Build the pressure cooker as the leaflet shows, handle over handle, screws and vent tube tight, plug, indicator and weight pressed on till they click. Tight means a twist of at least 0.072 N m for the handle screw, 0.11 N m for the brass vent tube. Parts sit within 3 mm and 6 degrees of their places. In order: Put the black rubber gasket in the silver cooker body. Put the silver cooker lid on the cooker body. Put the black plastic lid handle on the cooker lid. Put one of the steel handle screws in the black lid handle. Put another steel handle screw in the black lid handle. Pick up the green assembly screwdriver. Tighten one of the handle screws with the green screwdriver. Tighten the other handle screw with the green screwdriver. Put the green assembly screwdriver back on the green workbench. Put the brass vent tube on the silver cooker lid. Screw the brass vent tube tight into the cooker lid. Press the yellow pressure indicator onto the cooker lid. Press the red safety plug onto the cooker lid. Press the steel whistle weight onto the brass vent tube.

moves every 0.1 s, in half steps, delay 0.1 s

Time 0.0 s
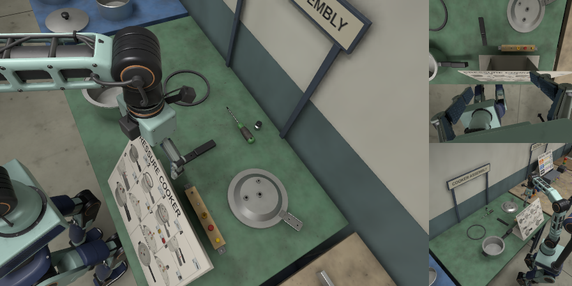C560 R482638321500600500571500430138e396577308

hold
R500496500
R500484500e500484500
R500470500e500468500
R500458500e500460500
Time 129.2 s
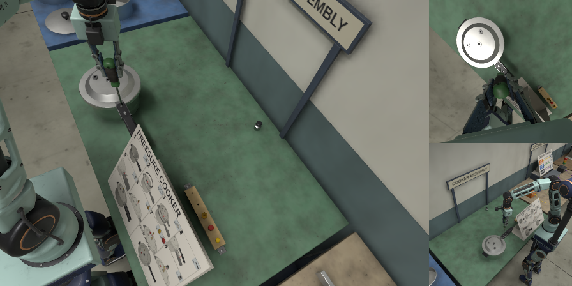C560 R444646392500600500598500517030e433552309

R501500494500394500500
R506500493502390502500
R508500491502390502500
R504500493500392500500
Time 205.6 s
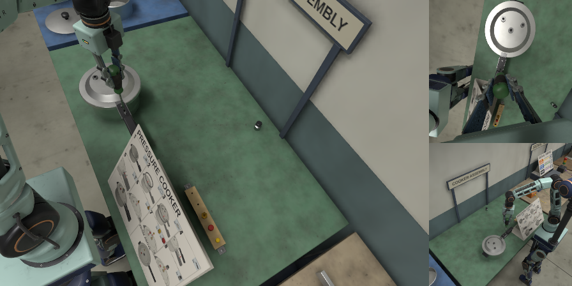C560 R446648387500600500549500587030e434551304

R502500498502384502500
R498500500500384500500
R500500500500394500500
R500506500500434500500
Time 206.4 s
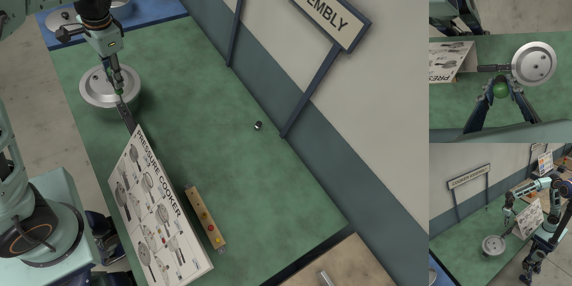C560 R446649386500600500432500574030e437552304

hold
hold
R500500500
R502500500500506502500
R502502500500540502500
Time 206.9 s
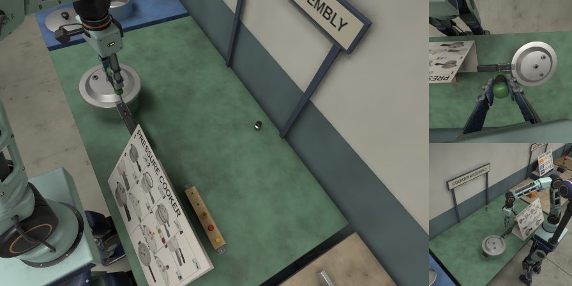C560 R446649386500600500432500574030e436551304

R500502500500576500500
R500504500500592500500
R500502500500592500500
R500502500500594500500
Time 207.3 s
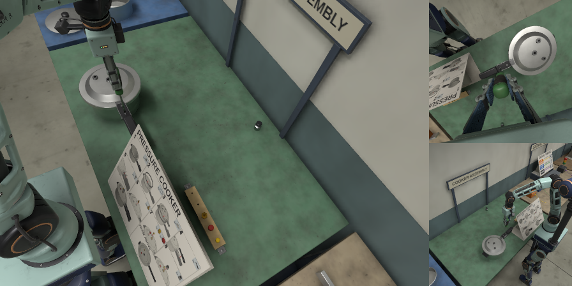C560 R446649386500600500473500596030e436551304

R500502502498596500500
R500502502498594500500
R500502500500594500500
R500500500500594500500
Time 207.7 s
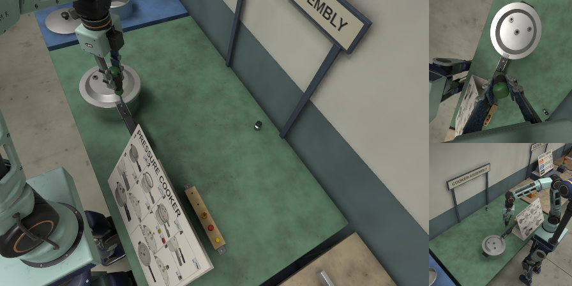C560 R446649387500600500543500590030e434551305

R500500500500596500500
R502502498500592502500
R504502499500594502500
R500500498500596500500
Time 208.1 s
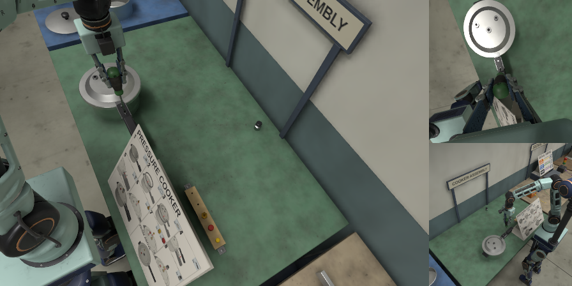C560 R446649386500600500591500541030e433551305

R500502500498594500500
R500502500498594500500
R500500500498592500500
R500500498500594500500
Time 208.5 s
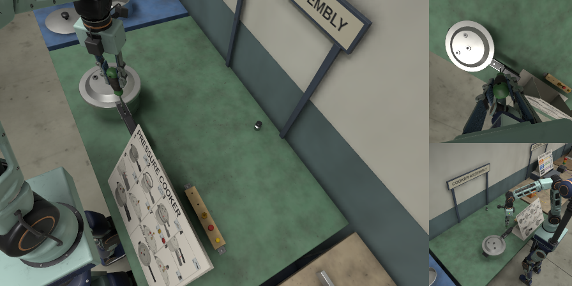C560 R446649386500600500595500470030e432551305

R500502498500594500500
R498502498500594500500
R498500500498594500500
R498500500498596500500
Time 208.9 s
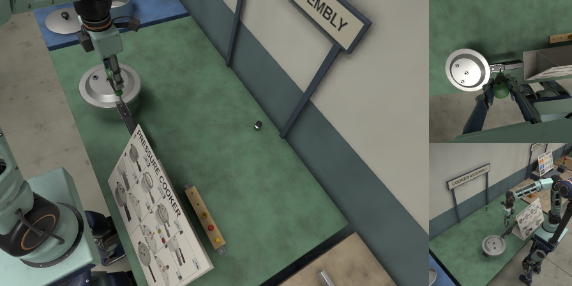C560 R446649386500600500553500415030e431551305

R502502498500596502500
R498502498500596500500
R498502498500592500500
R498502502498594500500
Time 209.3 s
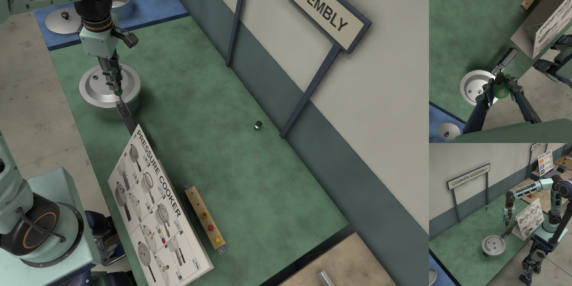C560 R446649386500600500483500401030e430551305

R500500502498594502500
R498500498500570500500
R498500498500530500500
hold
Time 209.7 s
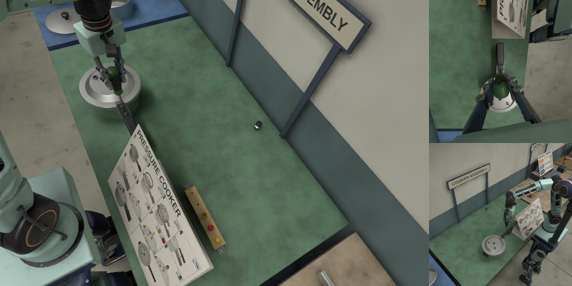C560 R446650386500600500427500431030e429551305

hold
hold
R500494500
R498490500500492500500
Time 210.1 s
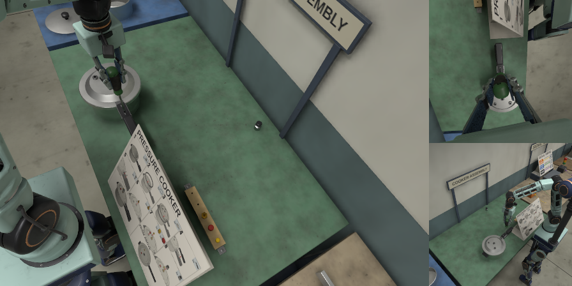C560 R446649386500600500425500434030e429551305

R498490500500452500500
R502496500500408500500
R505498503500390502500
R503500503500386502500
